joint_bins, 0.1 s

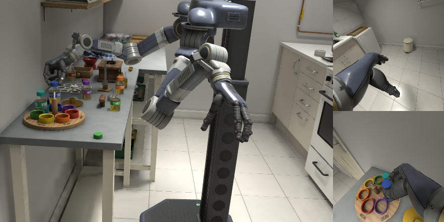R joints 13 61 -60 67 62 -49 44, 624 86 134, -11 68 -72, 99 16 -1, 14, tips 15 27 124, 15 67 125, 7 44 63, -10 42 56, -22 42 51. L joints 51 43 49 119 -30 -93 13, 63 646 185, 24 34 -91, 64 -76 -12, 96, tips 15 12 123, 21 -106 124, 4 -106 125, -13 -107 122, -28 -104 102. Torso joints 590. Base. Camera 289 1512 546, -8 -94 -34, -100 6 7

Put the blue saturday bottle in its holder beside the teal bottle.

127 126 128 126 128 130 126 0 128 128 128 128 128 128 128 128 128 128 128 128 128 128 128 128 128 128 128 128 128 128 255 128 128 128 128 128 128 128 128 128 128 128 128 128 128 128 128 128 128 128
